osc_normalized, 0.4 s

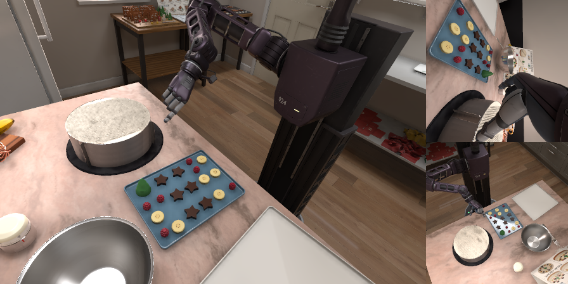R 476 -154 145, 53 -29 -80, 50 87 2, 61, tips 13 -11 103, 13 89 104, 5 36 63, -8 33 56, -18 33 50. Base. Camera 705 366 527, -47 -59 -66, -83 54 11

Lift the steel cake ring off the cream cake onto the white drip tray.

[-0.019, -0.024, -0.028, 0.011, 0.036, -0.044, -0.50, 0.000, 0.000, 0.000, 0.000, 0.000, 0.000, 0.000, 0.000, 0.000, 0.000, 0.000, 0.000, 0.000, 0.000, 0.000, 0.000, 0.000, 0.000]
